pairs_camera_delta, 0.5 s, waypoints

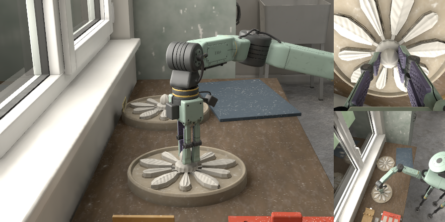R 50 105 1311, 3 95 31, 45 27 -85, 32. Base. Camera 582, -3 -95 -31

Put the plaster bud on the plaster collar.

position x=-1 y=+3 z=+1 rotation rx=+1.1 ry=+35.8 rz=+11.9 grip=-10
